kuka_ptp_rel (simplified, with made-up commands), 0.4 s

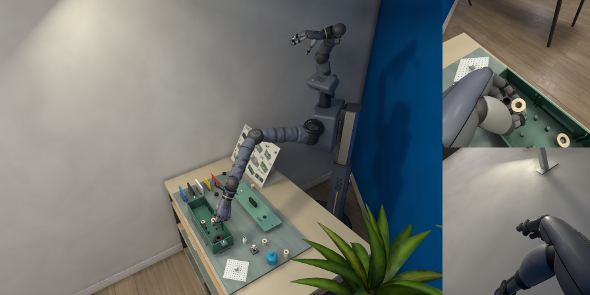R joints 163 12 -54 73 88 -104 36, 222 8 826, 68 7 -73, 59 54 60, 96, tips 15 -12 123, 21 106 124, 4 106 125, -13 107 122, -28 104 102. L joints 101 35 120 66 -99 -21 27, 392 840 130, 49 19 -85, 51 -86 10, 9, tips 15 -32 124, 16 -65 125, 7 -45 62, -10 -42 56, -22 -42 51. Torso joints 694. Base. Camera -243 1629 1219, 47 -70 -53, -86 -51 -10

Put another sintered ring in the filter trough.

R: PTP_REL {A1 -0.07, A2 0.27, A3 0.08, A4 0.23, A5 0.06, A6 -0.06, A7 0.02}
L: PTP_REL {A1 -15.58, A2 -0.09, A3 -2.35, A4 -13.63, A5 -3.40, A6 -1.53, A7 15.57}
L: GRIP(0.0)
